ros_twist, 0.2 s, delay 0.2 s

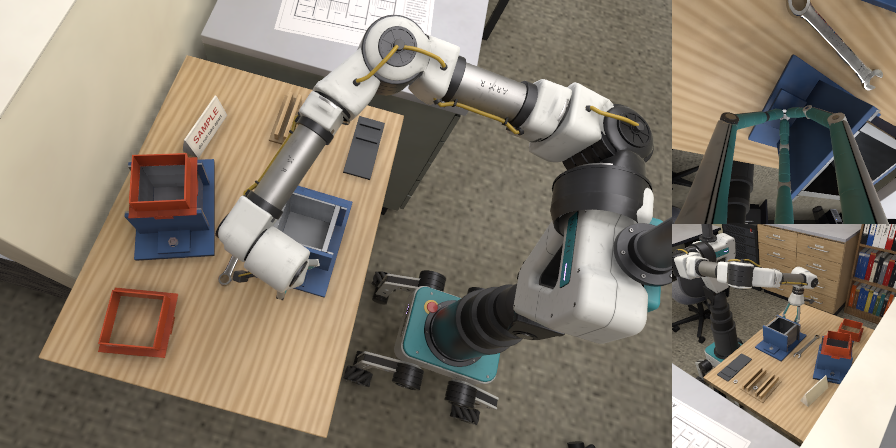R 501 85 42, 0 -21 -98, 4 -98 21, 7, tips 0 -8 200, 9 5 200, -9 6 200. Base. Camera 421 319 987, 2 -37 -93, -95 -31 10

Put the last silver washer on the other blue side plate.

twist: {linear: {x: 0.000, y: 0.000, z: 0.000}, angular: {x: 0.00, y: 0.00, z: 0.00}}
gripper: {position: 0.004}
thumb: {thumb_x: 0.000, thumb_y: -0.060, thumb_z: 0.009}
index: {index_x: 0.051, index_y: 0.033, index_z: 0.014}
middle: {middle_x: -0.049, middle_y: 0.029, middle_z: 0.013}
cmd_vel: {linear: {x: 0.000, y: 0.000}, angular: {z: 0.00}}
